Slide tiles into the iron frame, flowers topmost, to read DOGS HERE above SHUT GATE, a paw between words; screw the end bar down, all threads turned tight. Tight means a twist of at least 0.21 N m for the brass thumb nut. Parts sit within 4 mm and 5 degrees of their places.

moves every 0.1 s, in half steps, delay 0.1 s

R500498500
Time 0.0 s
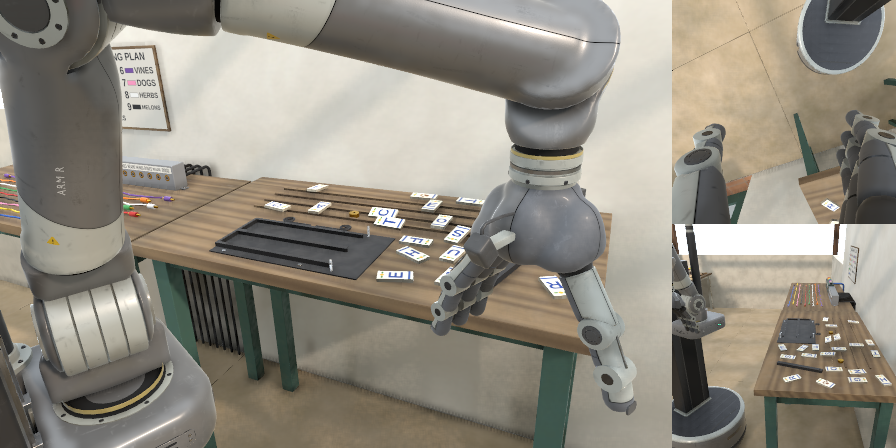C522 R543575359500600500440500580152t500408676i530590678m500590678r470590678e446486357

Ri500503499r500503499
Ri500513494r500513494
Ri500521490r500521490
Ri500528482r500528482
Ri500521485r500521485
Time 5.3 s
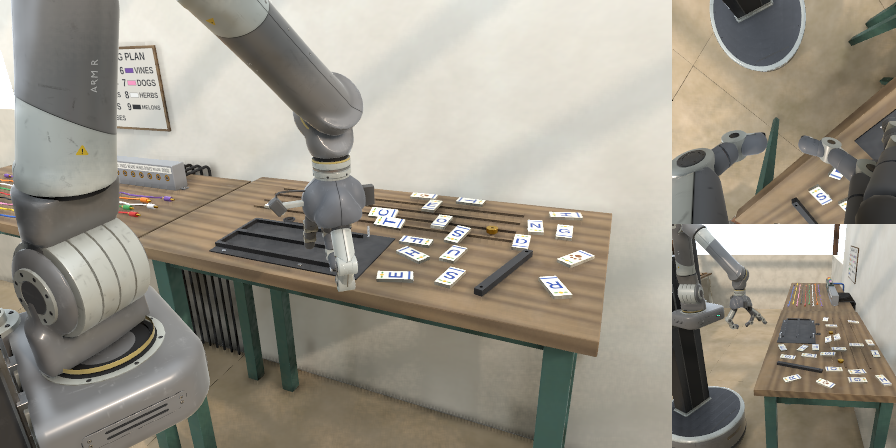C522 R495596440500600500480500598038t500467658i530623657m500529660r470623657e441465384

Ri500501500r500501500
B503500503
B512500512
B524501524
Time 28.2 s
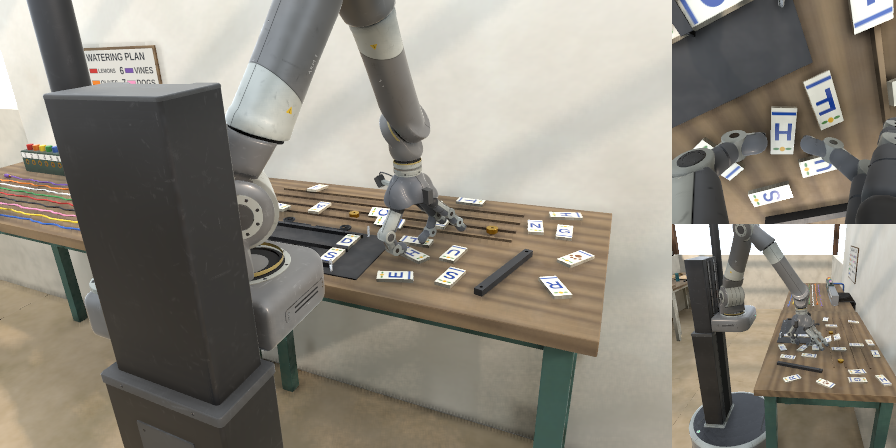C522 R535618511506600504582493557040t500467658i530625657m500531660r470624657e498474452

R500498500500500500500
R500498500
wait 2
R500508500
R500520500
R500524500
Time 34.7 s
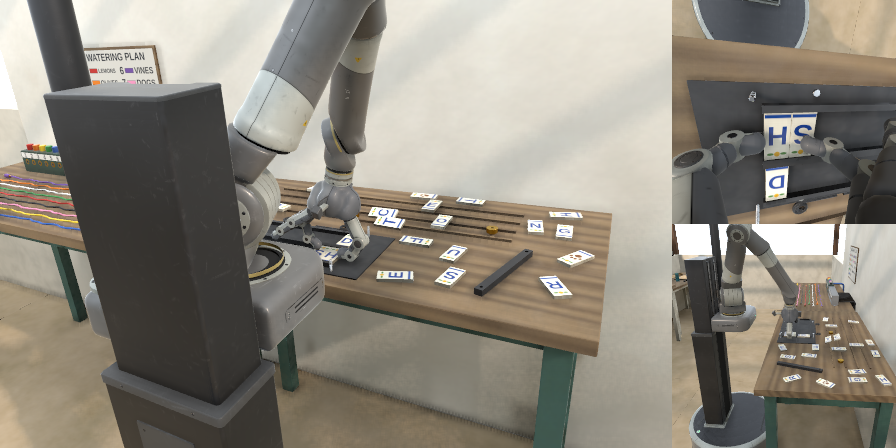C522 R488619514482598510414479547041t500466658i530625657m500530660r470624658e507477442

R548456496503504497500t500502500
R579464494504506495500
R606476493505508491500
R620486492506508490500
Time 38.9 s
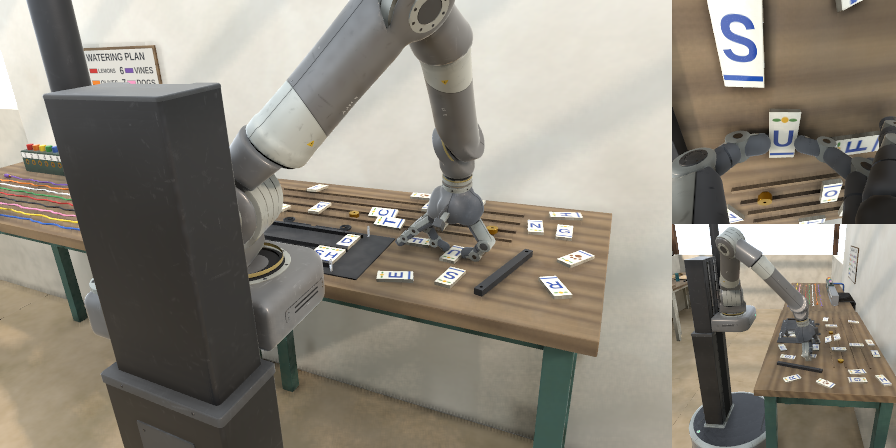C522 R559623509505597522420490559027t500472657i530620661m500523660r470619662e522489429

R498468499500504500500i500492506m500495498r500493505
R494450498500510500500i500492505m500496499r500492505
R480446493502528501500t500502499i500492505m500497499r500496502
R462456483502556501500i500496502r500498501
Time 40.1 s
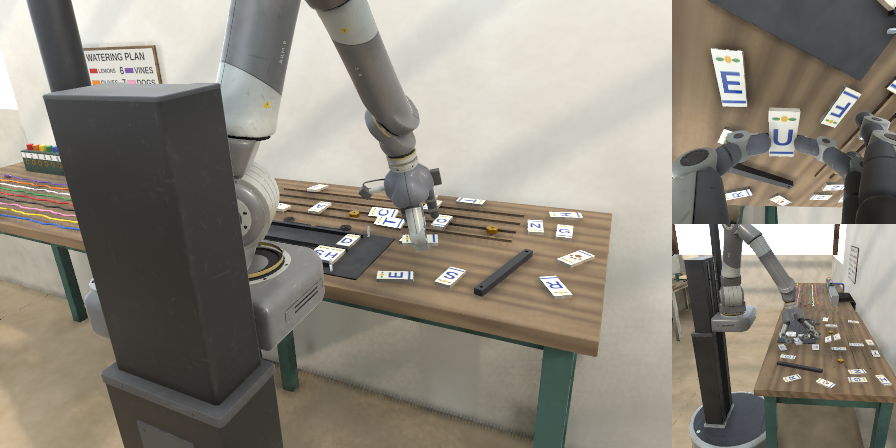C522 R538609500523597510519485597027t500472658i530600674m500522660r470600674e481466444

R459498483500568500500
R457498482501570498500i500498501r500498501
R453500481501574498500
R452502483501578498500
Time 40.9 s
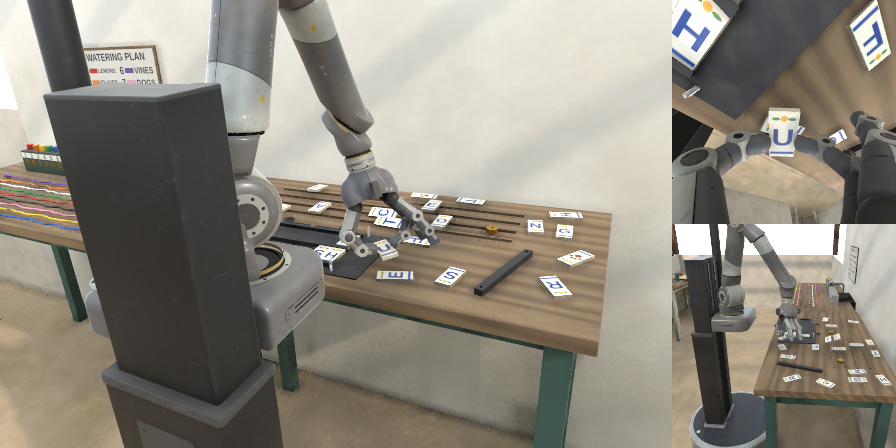C522 R517610491522596482597482518027t500472658i530595676m500522660r470595676e473465450

R465504501500582497500
R494508532498558499500
R514518551499532502500
R518534550
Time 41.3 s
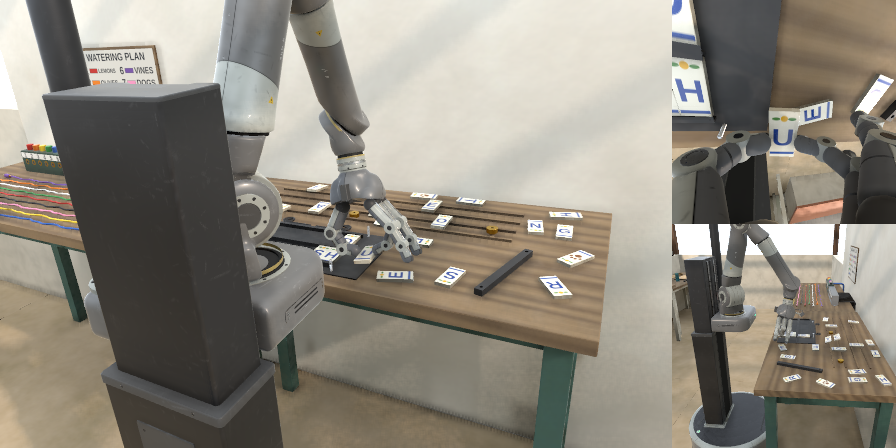C522 R509612492510596472589479460027t500472658i530595676m500522660r470595676e480467454

R506538536
R484530525501498498500
R466520521
R452508525m500495498
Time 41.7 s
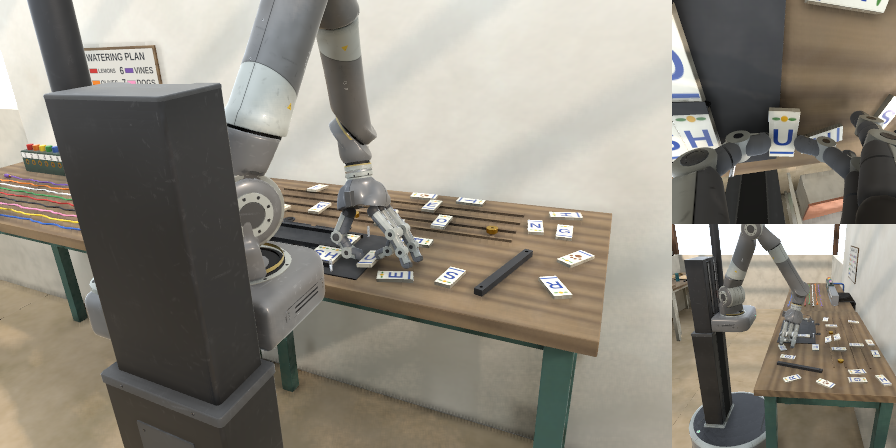C522 R510619501508595471587479456027t500472658i530595676m500522660r470595676e491473464

R452500525t500502499i500504498m500497499r500504498
R463498519i500508496r500509496
R478498510i500511494r500511494e503504505
Ri500510495r500510494
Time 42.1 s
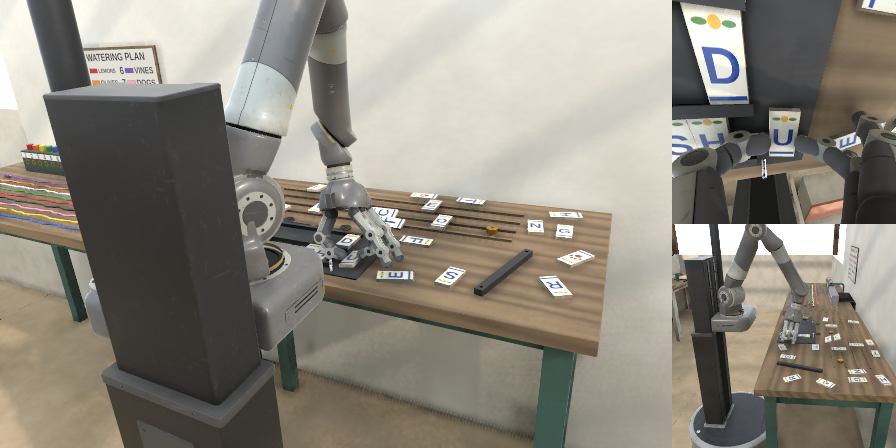C522 R501621506509595472587479456027t500472658i530598675m500523661r470598675e490474468

R499498502502502501500
Ri500504497r500505497
hold
hold
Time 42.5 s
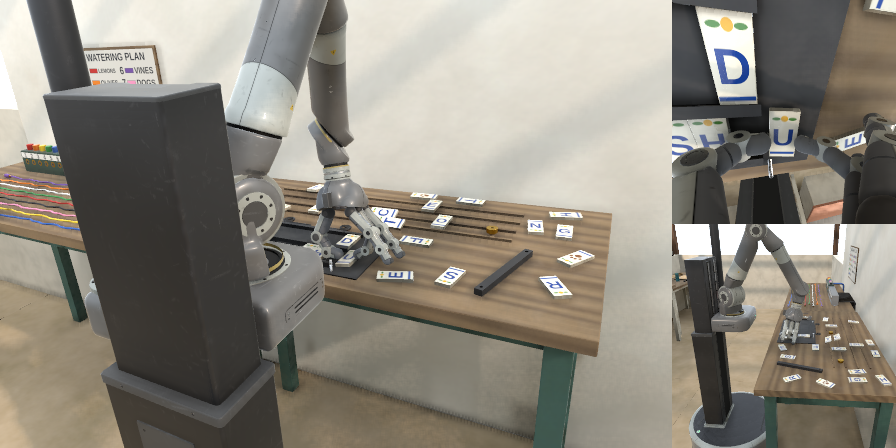C522 R499621506508596472587480455027t500472658i530608670m500523661r470608669e491474467

R501496498
R500494497
R500496497
R498500499500502500500
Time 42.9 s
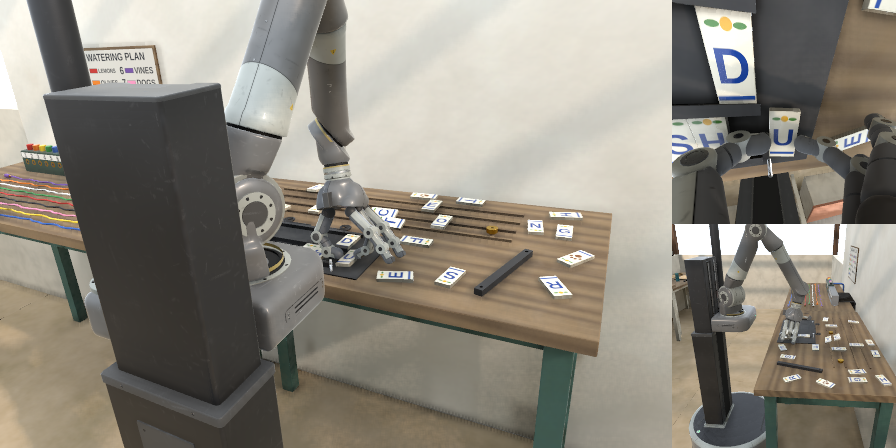C522 R499620506508596472587480455027t500472658i530609668m500523661r470610668e490474467

hold
hold
Ri500501500r500501500
hold
hold
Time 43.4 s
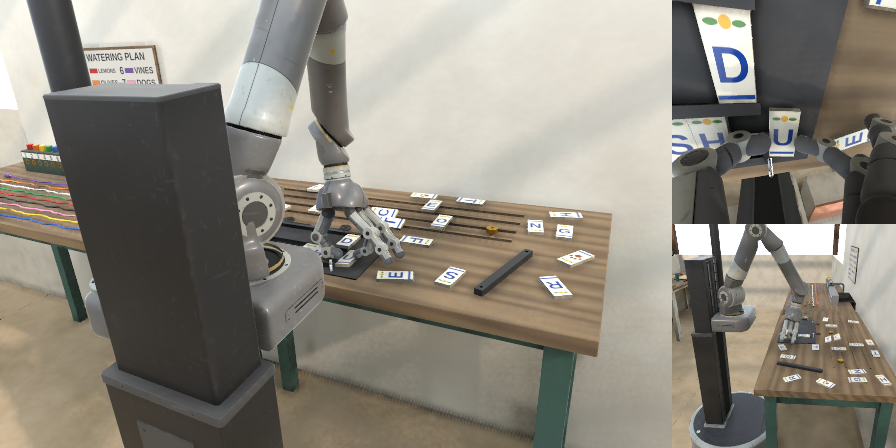C522 R499621506508596472587480454027t500472658i530610668m500523661r470611668e490474467

Rt500501499m500498499
R497498500t500499500i500499500m500499500r500499500
R496498502t500498500m500502500
R496498502t500497500m500503500
Rt500496500m500505500
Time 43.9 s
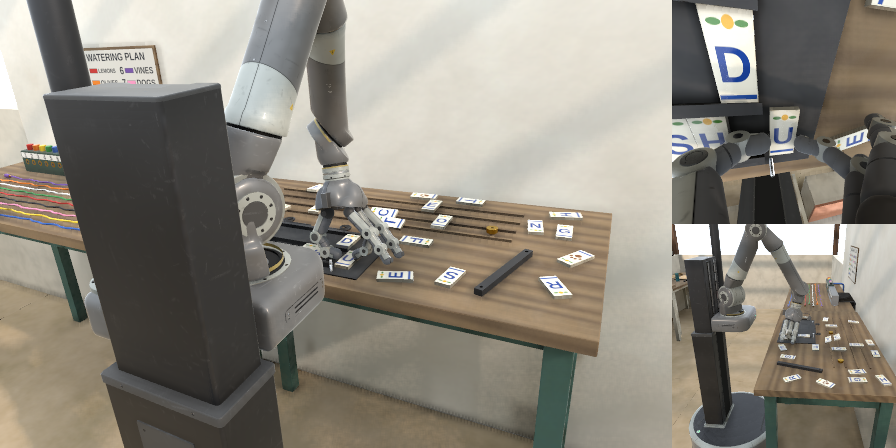C522 R499621506508596472587480454028t500471658i530609668m500523661r470610668e490474467

Rt500494500i500505497m500507500r500505497
R500500500506500500500i500510494r500509493
R500500503511500499500t500497500i500511492r500511492
R500500503523498501500t500498501i500509493r500509493
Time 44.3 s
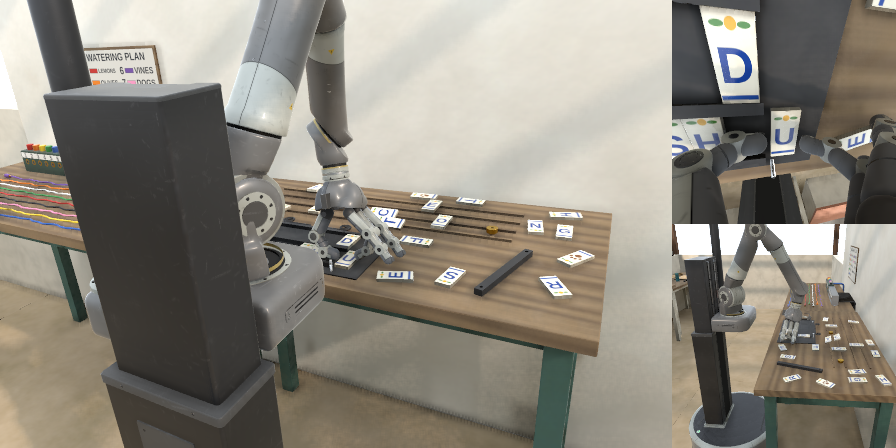C522 R499621506508596475587481454040t500467657i530617664m500530661r470615664e490474467

R500502506531498503500i500505495r500507495
R489502509529498503500t500500501r500504497
R476502516519498503500i500503497
R462500523t500501500r500501499
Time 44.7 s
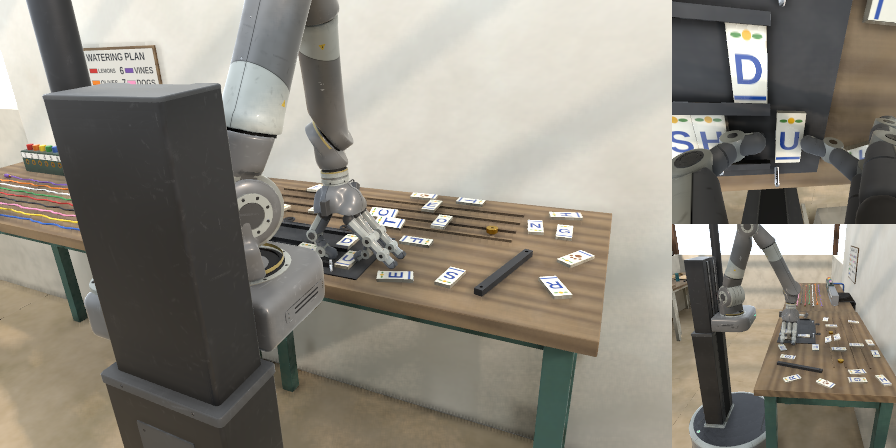C522 R497622509506600494588492453041t500466658i530619662m500531661r470624657e485470460

R456500523503500500500i500506494
R465500520
R476500513r500502498
R489500507
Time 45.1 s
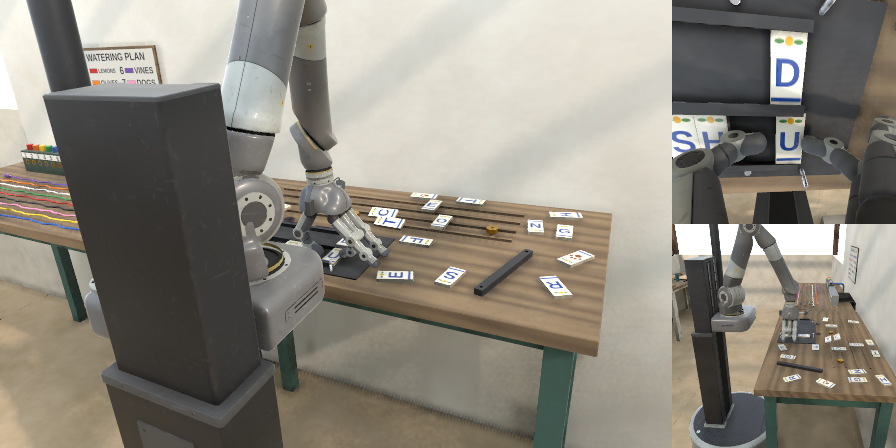C522 R489622513507600497588493453041t500467658i530618662m500531660r470623659e482470461

Rm500499500
Rt500499500
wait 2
R500486500
R502470504500498500500
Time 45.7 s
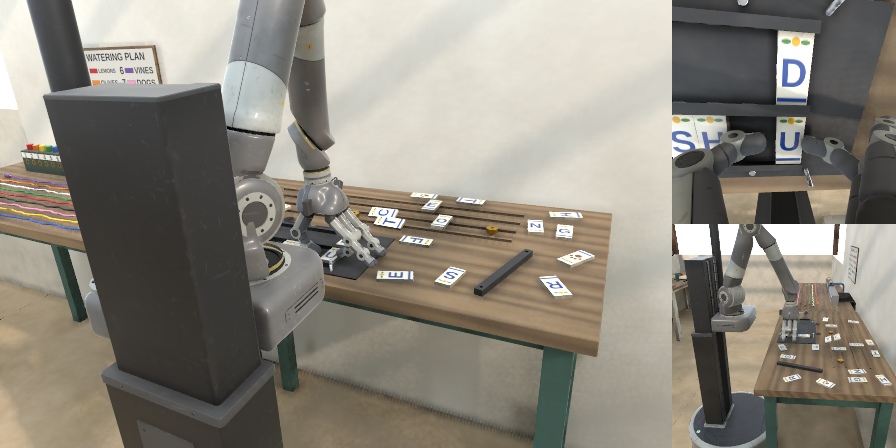C522 R488622514506600497588493452041t500466658i530619662m500531660r470623659e482470462

R514456514499484502500t500501500
R531450532496466502500e508496481
R557460556496442502500e544512504
R574476576493422502500e574528524
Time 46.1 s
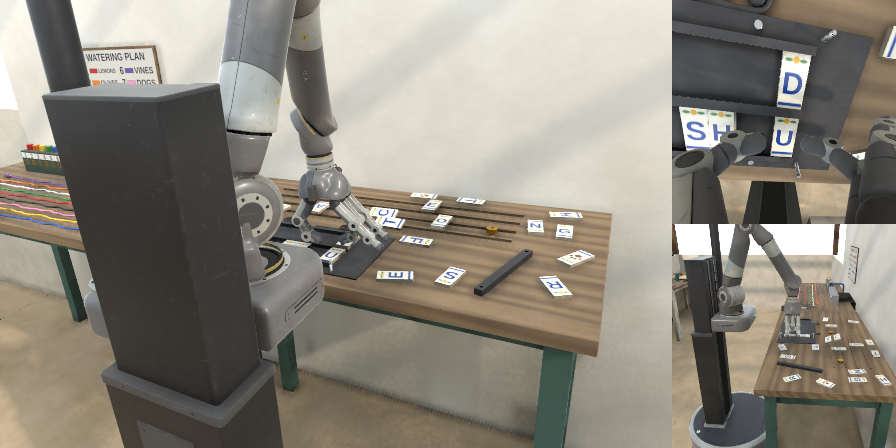C522 R491614517507600497593493465040t500466658i530619662m500530660r470623659e480468457

R584488587492412501500e587542537
R585492588493408499500e586548541
R584498587493408496500e579550543
R584506587494410495500
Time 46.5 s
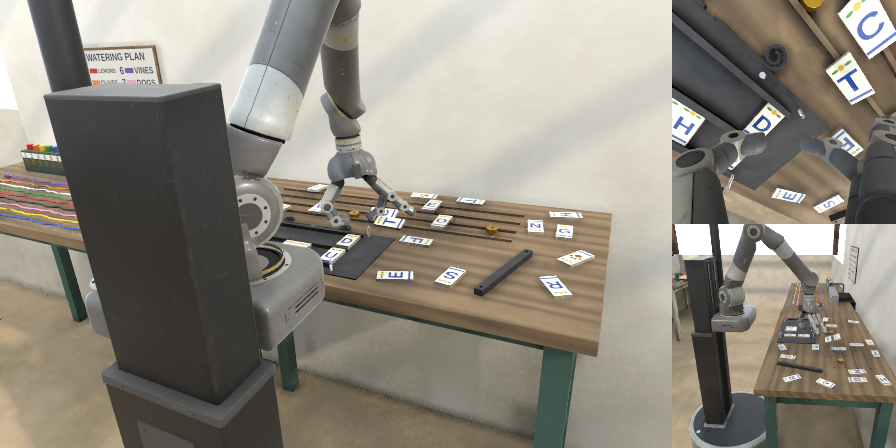C522 R509610536508600496595494529040t500467658i530619662m500530660r470623659e498476464

R574518579497418495500
R564524567497430495500
R542524543500452494500
R519524521501476496500
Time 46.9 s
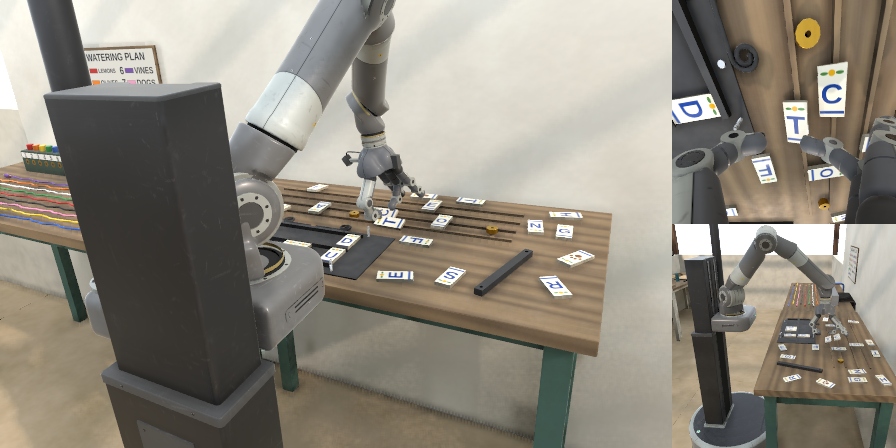C522 R526614553512599498560494580040t500467658i530619662m500530660r470623659e511488473

R505514507501492498500
hold
hold
hold
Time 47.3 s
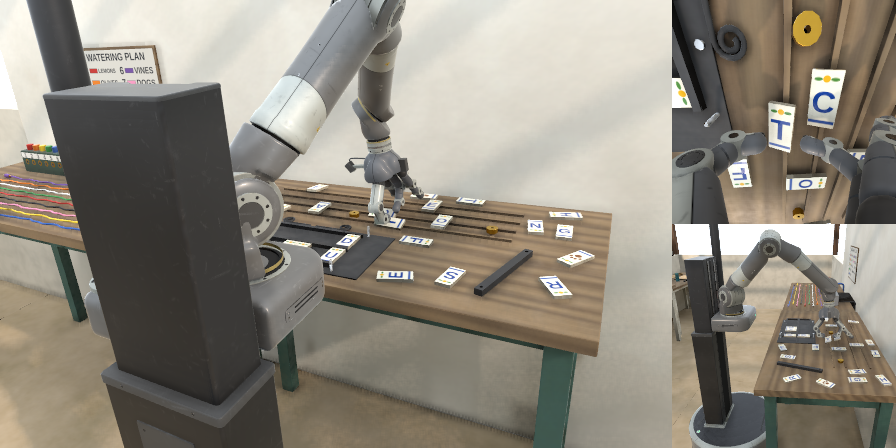C522 R529617556514599499551494586040t500467658i530619662m500530660r470623659e514491476

hold
R501506498501500498500
R501514498504500498500
R498518499504500498500
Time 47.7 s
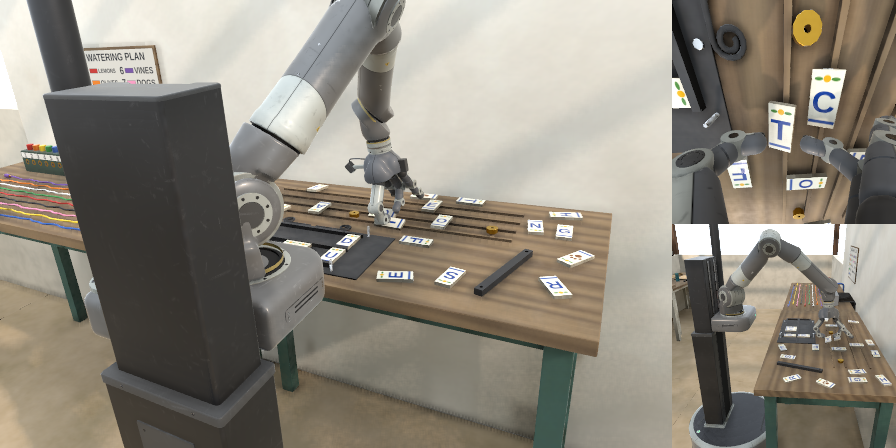C522 R529618556514599500551493586040t500467658i530619662m500530660r470623659e514491476

R498518496504500498500e506506500
R495510490e504500495
R491502482501500498500e498492490
R487498478
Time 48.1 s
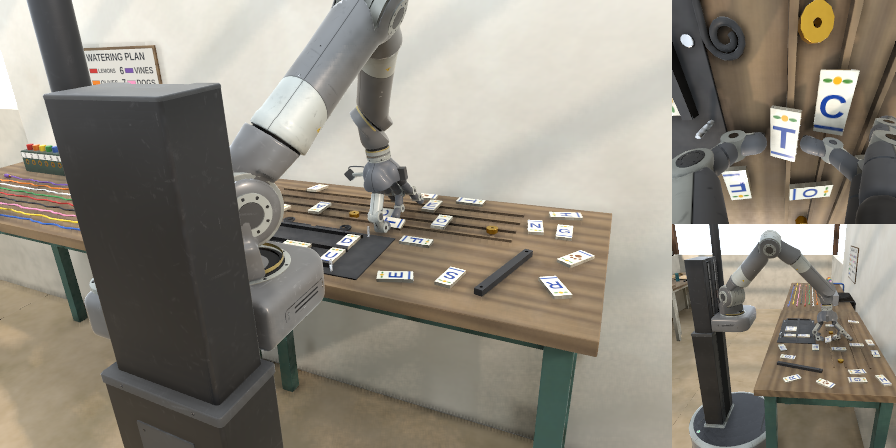C522 R528622555515599502551490585040t500467658i530619662m500530660r470623659e514492475

R485498477
R491496482
hold
R502498501
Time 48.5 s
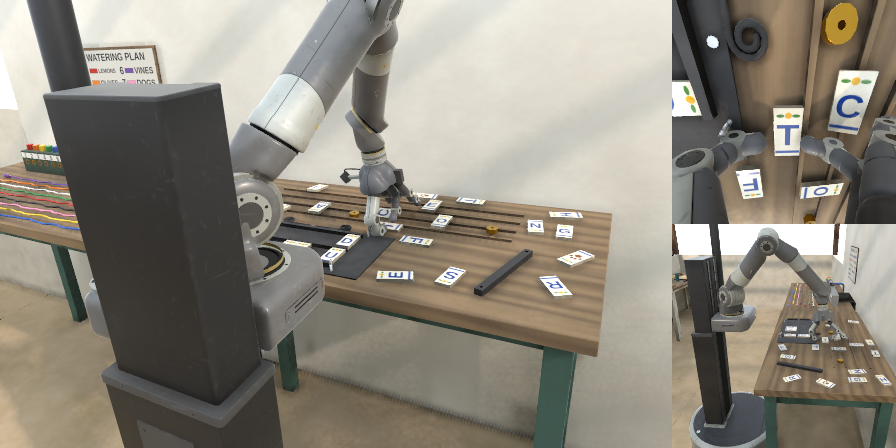C522 R526622550516599503551489586040t500467658i530619662m500530660r470623659e513489473

R503498508
R503500508
R505502507
R503504505
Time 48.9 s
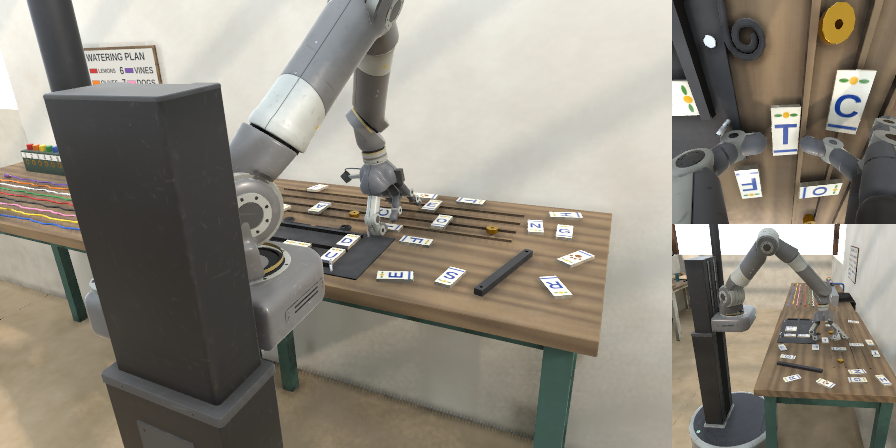C522 R526622551516599503551489585040t500467658i530619662m500530660r470623659e513489474

R500506503
Rm500501501
hold
Rm500502501
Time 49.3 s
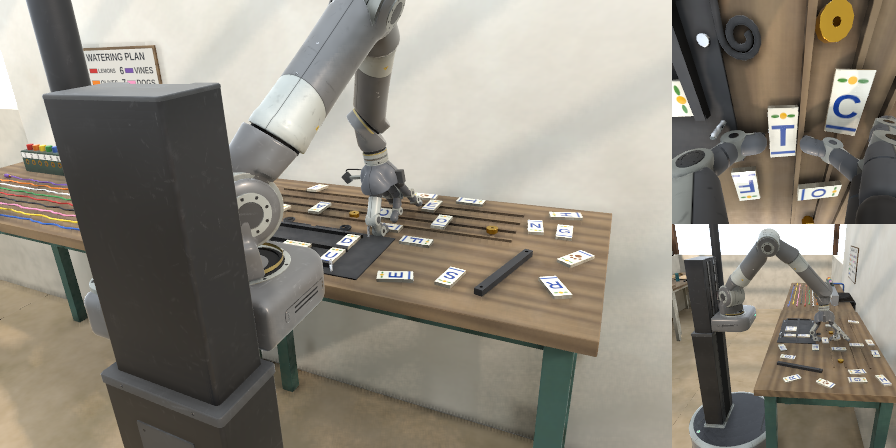C522 R527623552516599503551489585039t500467658i530619662m500530659r470623659e513490474

Rt500501500
hold
Rm500502502
hold
Rm500502502
Rt500505500m500498502r500502498
Rt500506500m500496501
hold
Rt500504500m500495501
Rt500503500
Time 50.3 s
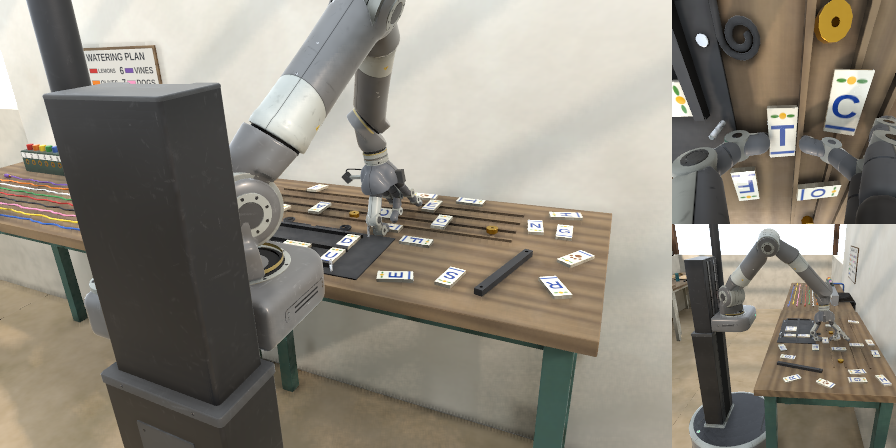C522 R527622552516599503551489585033t500472658i530619662m500528659r470622659e513490474

Rt500498500m500496501
Rm500496501
Rm500496501
Rm500496501
Rm500496501
Rm500496501
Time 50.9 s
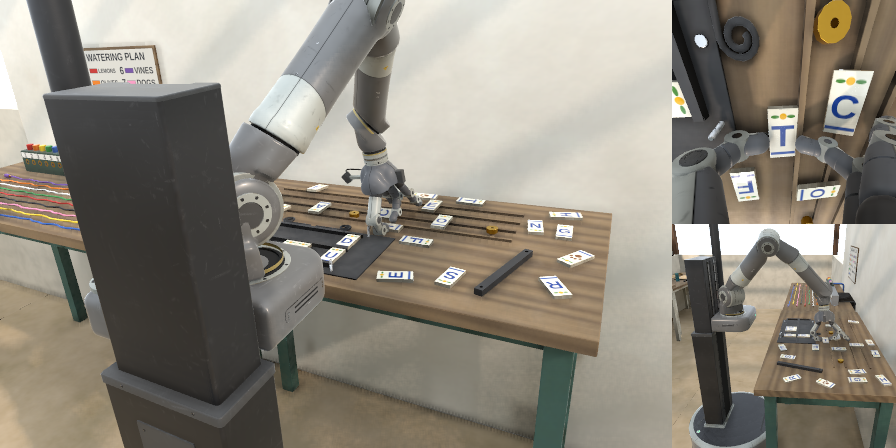C522 R527622552516599503551489585030t500470658i530619662m500524659r470622659e513490474

Rm500496501
Rt500503499i500505495m500499500r500502498
R500504497t500505499i500502498m500497499r500499501
R500502497t500506498i500497502r500494505
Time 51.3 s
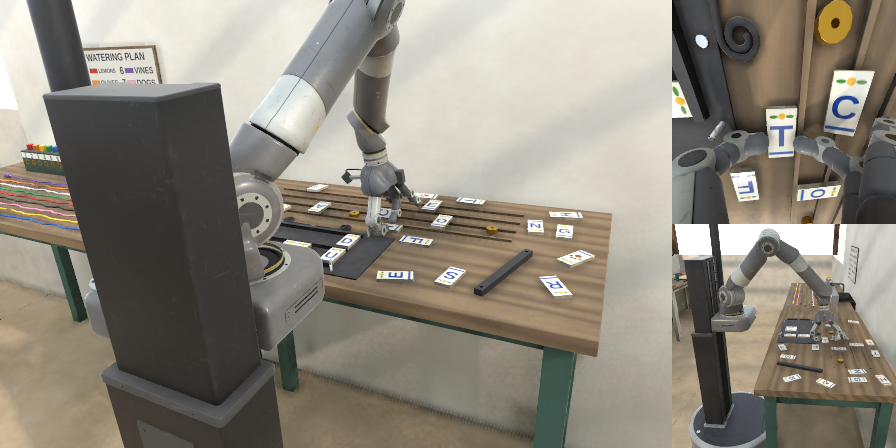C522 R527623552516599503551489585028t500470658i530619662m500521659r470622660e513490474

R500494497i500494504m500495499r500491507
R500482497i500494504r500491507
R498460493500504500500i500497502m500494498r500492506
R494444482500514500500m500493497r500493505
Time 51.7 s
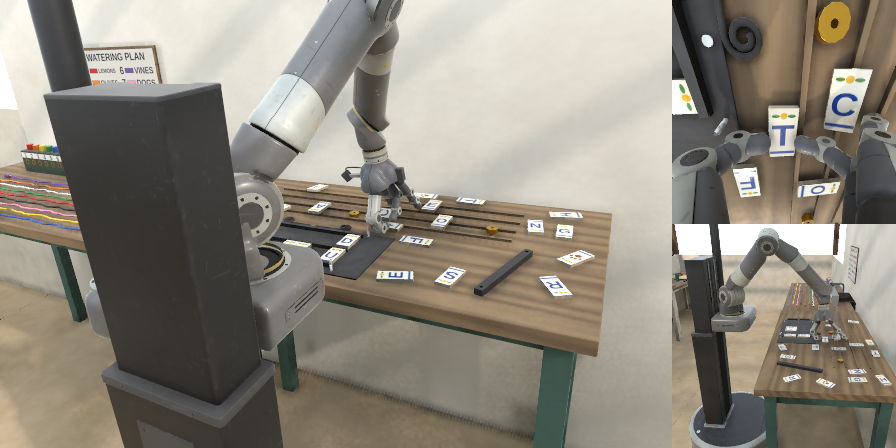C522 R527620551516599503551489585027t500472658i530607671m500522660r470613667e513489473

R488448453501538498500e463458463
R480460425503562497500i500503498r500498501e450452457
R474474401504582495500e436448458
R468486386502594494500i500503498r500499500e429452460
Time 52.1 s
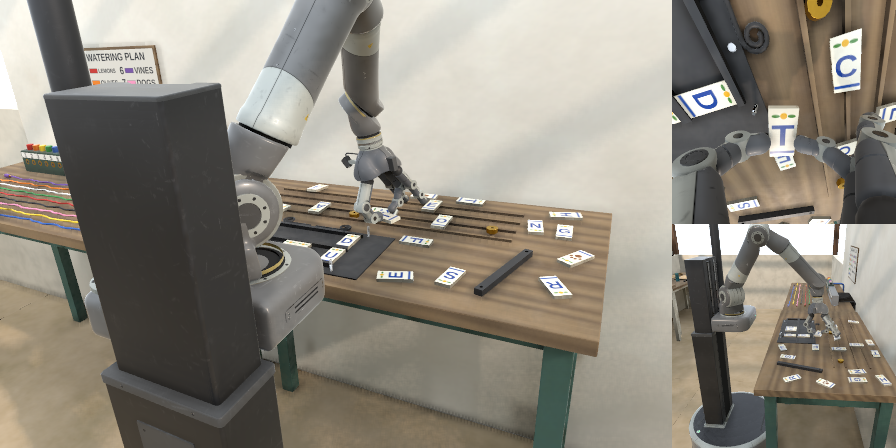C522 R523610539518598499578487562027t500472658i530605672m500522660r470607671e504480465

R468496381501598496500r500496502
R469502382500598494500r500495503
R473512387498592493500t500504499r500494503
R472520400498582496500
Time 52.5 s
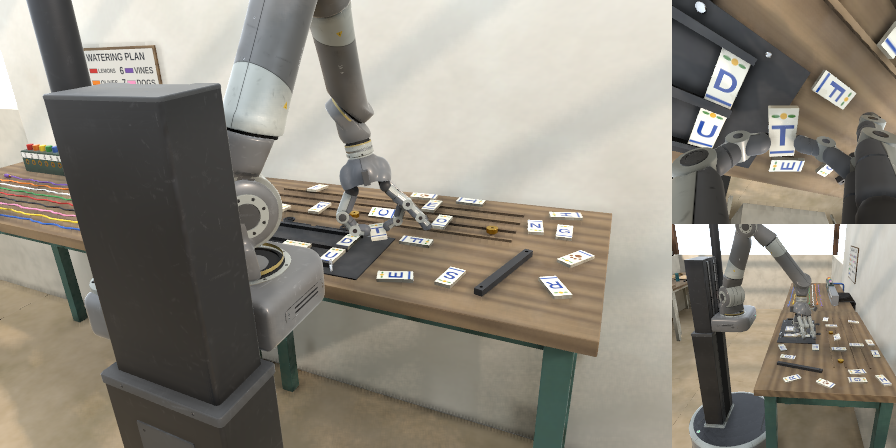C522 R516610512518598487598481492027t500472658i530605672m500522660r470604672e488470457

R479534429497560497500
R484542460497536497500r500496502
R478538492497516500500
R468526510499504502500r500496502e526514525
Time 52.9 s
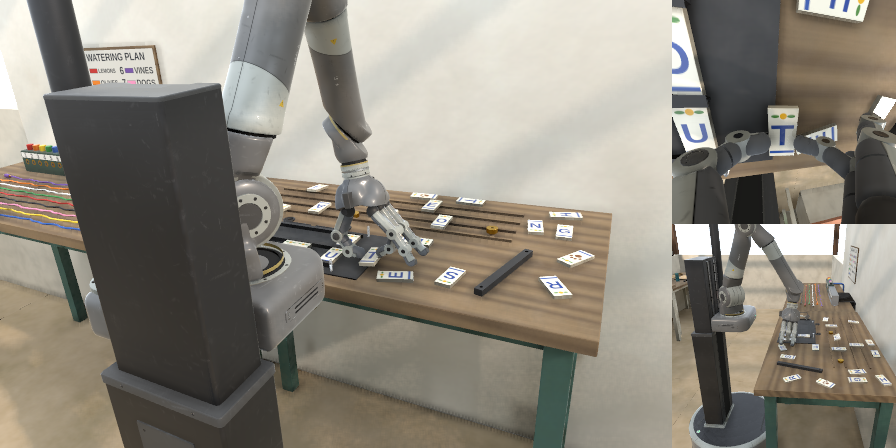C522 R511618499513597480587479455027t500472659i530605672m500522660r470599674e486470457

R456512523e513510522
R450502528e500506521
R458498522
R473498514r500498500
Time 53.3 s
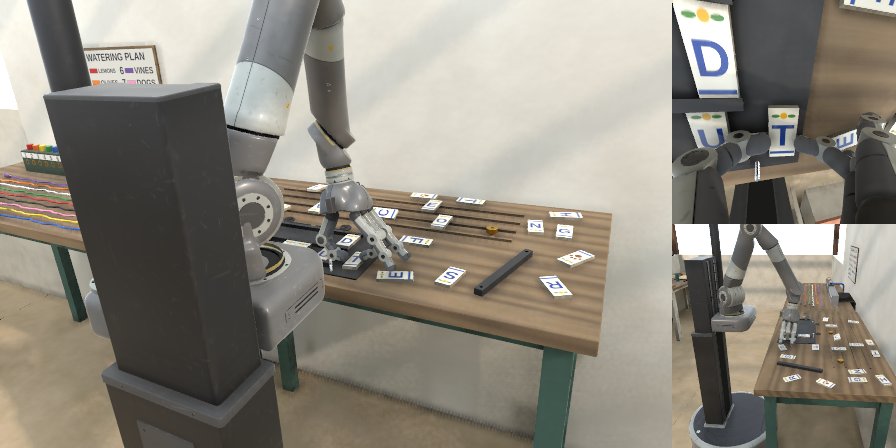C522 R502621504513597479587479455027t500472658i530605672m500522660r470596676e488472462

R489498507
hold
hold
hold
hold
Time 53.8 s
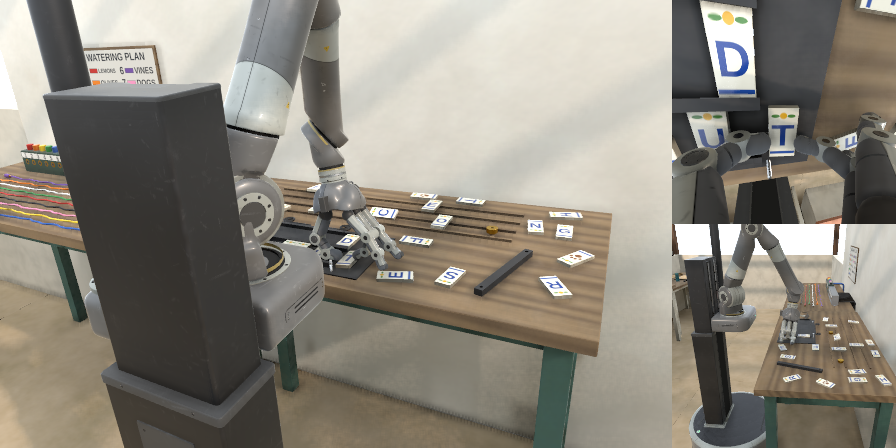C522 R499621505512597479587479455027t500472658i530605672m500522660r470594676e488472463

R499500502t500502499i500501499m500496498
R496500502t500500499i500501500m500499500
R496498502t500498500m500501500
R496498502t500496500i500502499m500503500
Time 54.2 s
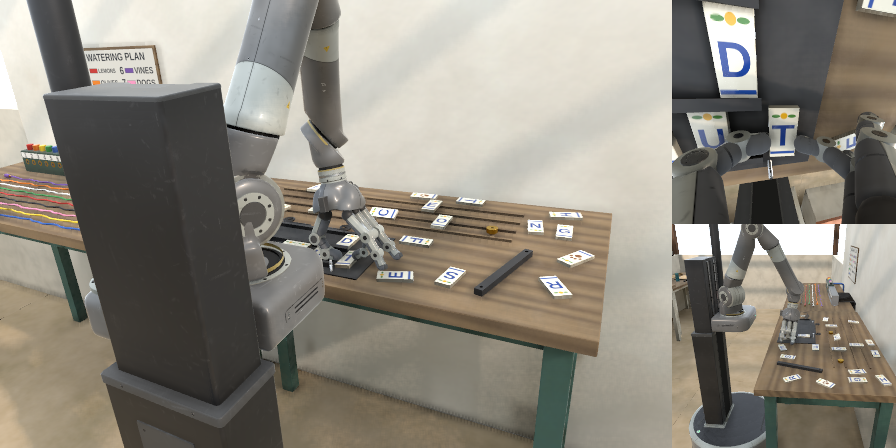C522 R499621505512597480587480455027t500472658i530604673m500522660r470594676e488472463

Rt500495501m500505500
Rt500494500i500506496m500508500r500509496
R502500501504500501500t500496500i500511492m500506500r500516492
R503500503509500502500i500513490r500521488
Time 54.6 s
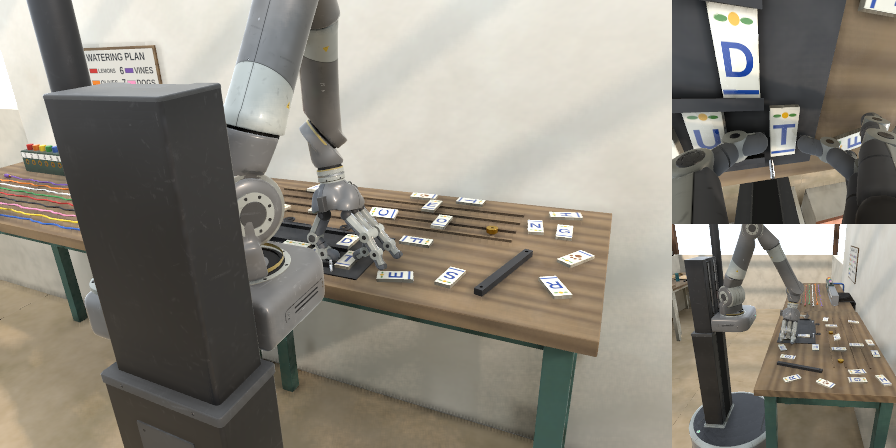C522 R498621506512597480587480455037t500467658i530608670m500528660r470598674e488472464

R503502503516500506500i500513490r500519488
R500504506522500508500i500509492r500514489
R488502511519500508500i500506495r500509492
R473500519512500505500r500504496
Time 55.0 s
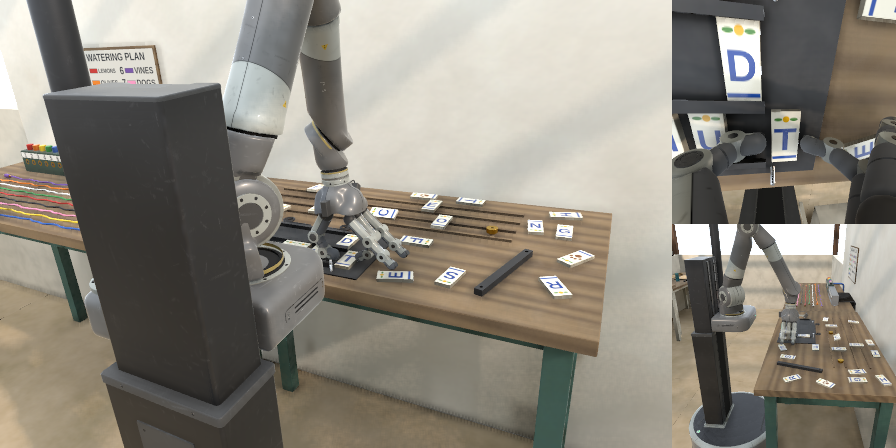C522 R498622507508599493587490453041t500466658i530622660m500530660r470620661e486470459

R461500524506500502500i500505496r500505496
R455500525i500503497r500508493
R465500520r500505496
R476500513r500504497
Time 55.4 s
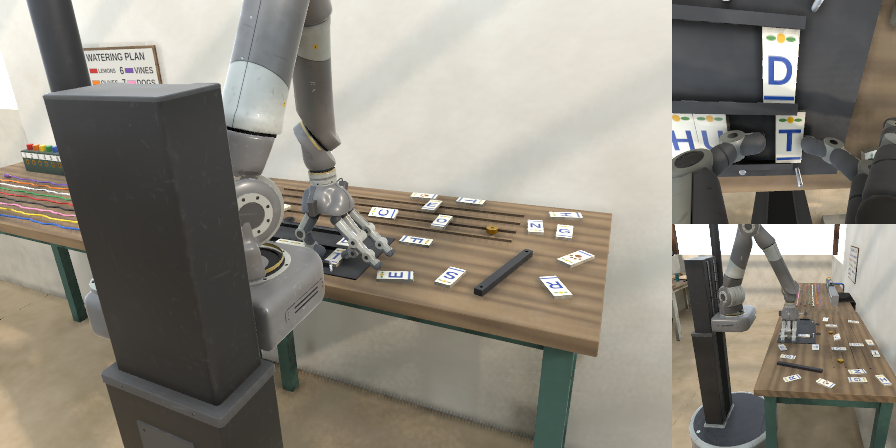C522 R490622512506600497588493452041t500466658i530624657m500531660r470623659e485470460

hold
hold
R500498500
hold
hold
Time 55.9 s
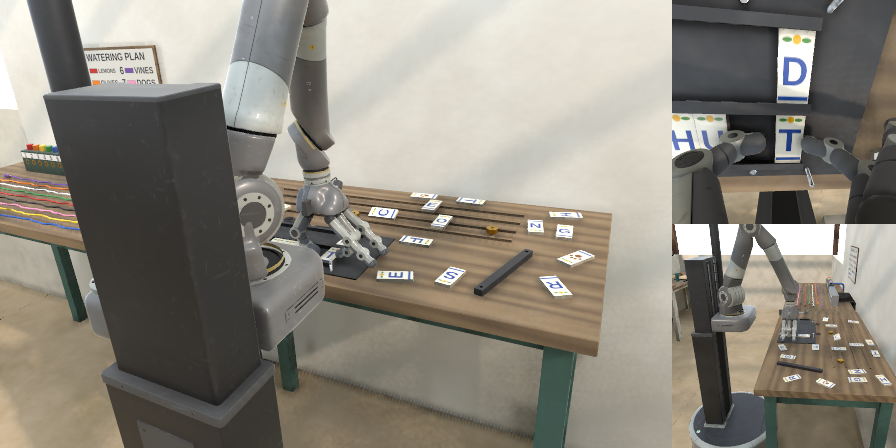C522 R488622514506600497588493452041t500466658i530625657m500531660r470624658e484470461

hold
R501488498t500501500
R503472500500498500500
R510458506500486500500e482488469
R524452512500470500500t500501500e486488467
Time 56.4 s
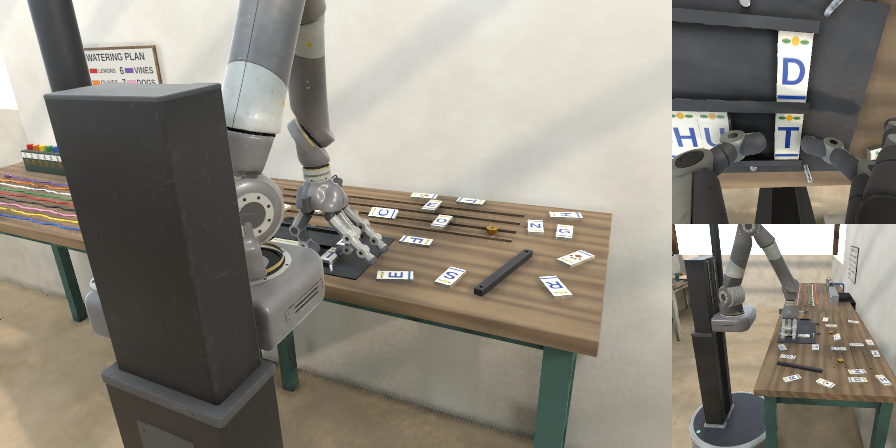C522 R488619514506600497588493453041t500466658i530625657m500531660r470624658e482469459

R544462522500446500500e508496478
R559476532500424500500e536508491
R570486536500414500500e555516494
R571490537500412500500e563520494
